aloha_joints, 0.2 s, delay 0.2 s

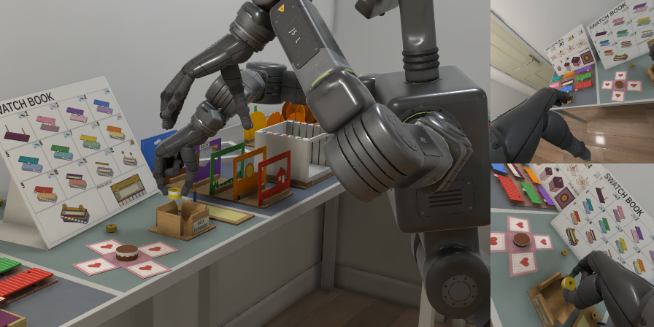R joints 99 28 -85 111 55 -90 81, 517 -51 888, 0 -1 -100, 100 0 0, 12, tips 15 28 124, 16 65 125, 7 44 65, -10 41 58, -22 40 53. L joints 128 68 -70 117 93 -102 49, 410 295 1111, 0 0 -100, -100 0 0, 96, tips 15 12 123, 21 -106 124, 4 -106 125, -13 -107 122, -28 -104 102. Torso joints 185. Base. Camera 269 1505 1384, 7 -96 -27, -100 -7 2
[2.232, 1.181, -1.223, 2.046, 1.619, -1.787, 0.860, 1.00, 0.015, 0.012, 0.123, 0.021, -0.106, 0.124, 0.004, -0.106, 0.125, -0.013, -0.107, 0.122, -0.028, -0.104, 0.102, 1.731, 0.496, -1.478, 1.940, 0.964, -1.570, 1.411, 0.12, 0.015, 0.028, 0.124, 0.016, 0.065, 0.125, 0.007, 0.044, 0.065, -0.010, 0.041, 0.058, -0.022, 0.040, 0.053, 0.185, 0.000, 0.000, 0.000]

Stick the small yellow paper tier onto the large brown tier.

[2.231, 1.181, -1.223, 2.047, 1.619, -1.786, 0.862, 1.00, 0.015, 0.012, 0.123, 0.021, -0.106, 0.124, 0.004, -0.106, 0.125, -0.013, -0.107, 0.122, -0.028, -0.104, 0.102, 1.712, 0.199, -1.509, 1.605, 0.915, -1.488, 1.361, 0.00, 0.017, 0.039, 0.121, 0.017, 0.054, 0.122, 0.007, 0.045, 0.064, -0.011, 0.042, 0.056, -0.021, 0.041, 0.052, 0.185, 0.000, 0.000, 0.000]
